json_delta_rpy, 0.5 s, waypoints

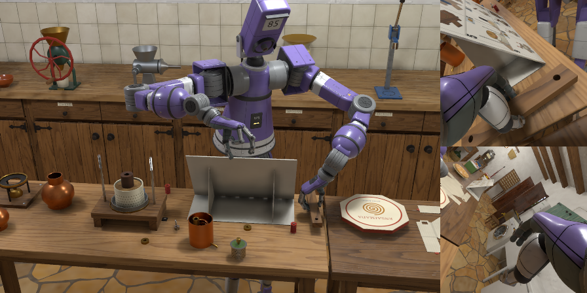R 478 -250 1211, 52 6 -85, 56 73 39, 58, tips 15 10 124, 24 83 125, 6 83 125, -10 41 66. L 374 101 866, 7 14 -99, 44 88 16, 30, tips 17 -24 124, 21 -70 125, 4 -69 125, -13 -68 122. Base. Camera 1866 -821 1959, -85 31 -43, 35 94 -2

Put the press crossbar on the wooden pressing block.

{"right": {"position": {"x": -49.1, "y": -79.0, "z": -19.9}, "rotation": {"roll": 0.1, "pitch": -0.2, "yaw": -11.2}, "grip": 0.61, "thumb": {"thumb_x": -0.7, "thumb_y": -0.2, "thumb_z": 0.0}, "index": {"index_x": 0.0, "index_y": 0.2, "index_z": 0.0}, "middle": {"middle_x": 0.0, "middle_y": -0.5, "middle_z": 0.0}, "ring": {"ring_x": 0.0, "ring_y": -0.2, "ring_z": -0.1}}, "left": {"position": {"x": 34.8, "y": 52.9, "z": 124.9}, "rotation": {"roll": 0.0, "pitch": -0.1, "yaw": 29.1}, "grip": 0.16, "thumb": {"thumb_x": -0.2, "thumb_y": -36.0, "thumb_z": -14.0}, "index": {"index_x": -0.8, "index_y": 22.0, "index_z": -7.0}, "middle": {"middle_x": 0.4, "middle_y": 10.7, "middle_z": -3.8}, "ring": {"ring_x": 0.5, "ring_y": 6.0, "ring_z": -1.6}}, "base": {"forward": -0.1, "left": -0.2, "turn_left": 0.0}}
